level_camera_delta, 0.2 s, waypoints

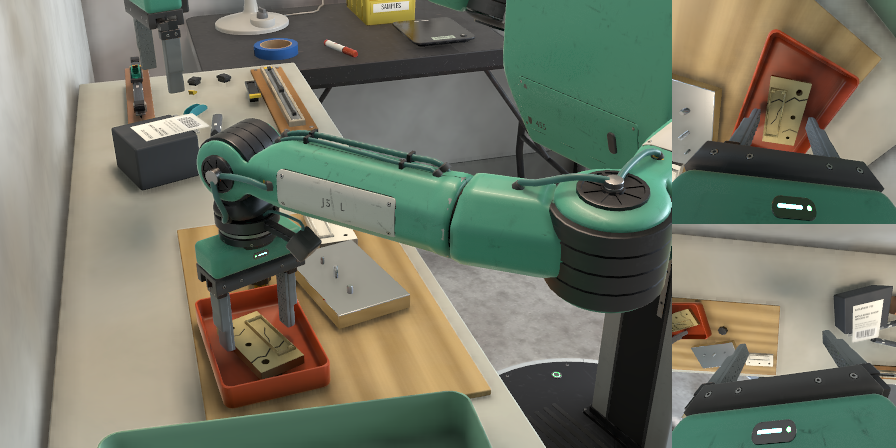R -250 358 1120, 0 100 0, -47 0 88, 110. L -107 561 802, 0 100 0, -83 0 -56, 68. Camera 604, -1 47 88, 100 3 0

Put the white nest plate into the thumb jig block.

R500500500500500500500 L504461514500484500510
